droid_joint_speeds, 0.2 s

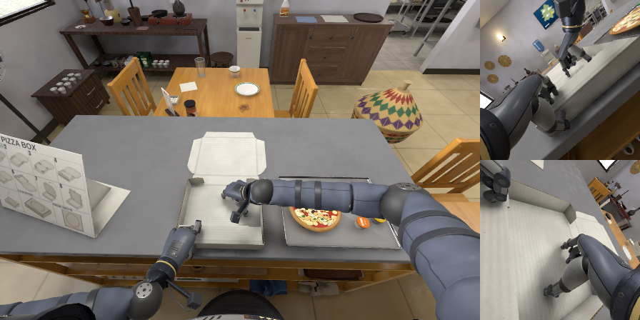R joints 57 24 -97 95 33 -42 40, 461 39 14, 1 1 -100, 62 78 1, 66, tips 17 -10 123, 16 99 126, 6 43 74, -10 40 66, -21 39 60. L joints 0 56 -72 128 -53 -57 93, 325 148 40, 44 -11 -89, -86 22 -45, 21, tips 17 -22 106, 17 -72 106, 6 -44 73, -9 -41 65, -21 -39 59. Torso joints 833. Base. Camera 123 3 680, 64 2 -77, 4 -100 0

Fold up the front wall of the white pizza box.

[0.00, 0.00, 0.00, 0.00, 0.00, 0.00, 0.00, 0.47, 0.000, 0.000, 0.000, -0.003, 0.005, -0.004, 0.000, 0.000, 0.000, 0.000, 0.000, 0.000, 0.000, 0.000, 0.000, 0.34, 0.00, 0.04, 0.19, 1.32, -0.11, -0.74, 0.79, 0.000, 0.000, 0.000, 0.000, 0.000, 0.000, 0.000, 0.000, 0.000, 0.000, 0.000, -0.005, 0.000, 0.000, 0.000, 0.000, 0.000, 0.000, 0.00]
